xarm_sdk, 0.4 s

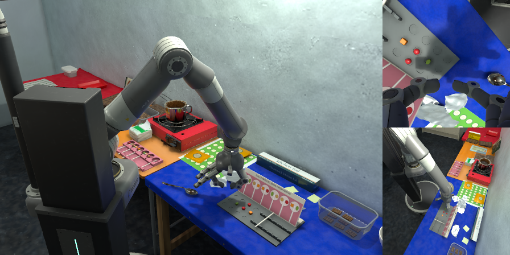R 295 -418 75, 0 5 -100, -3 100 5, 22, tips 0 -24 158, 30 124 157, 0 21 160, -30 125 157. Base. Camera -798 -481 917, 87 17 -46, 18 -98 -1
arm.set_servo_cartesian([294.9, -418.4, 75.2, 177.4, 0.1, -178.4])
arm.set_gripper_position(121)
arm.move_thumb(0.0, -23.8, 157.6)
arm.move_index(30.3, 124.4, 157.1)
arm.move_middle(0.0, 21.2, 160.1)
arm.move_ring(-30.3, 124.7, 156.8)
base.move(0.0, 0.0, 0.0)

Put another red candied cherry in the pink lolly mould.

arm.set_servo_cartesian([252.1, -483.2, 41.2, 177.9, -0.1, -176.8])
arm.set_gripper_position(122)
arm.move_thumb(0.0, -23.9, 157.5)
arm.move_index(30.3, 124.3, 157.3)
arm.move_middle(0.0, 21.3, 160.1)
base.move(0.0, -0.1, 0.0)
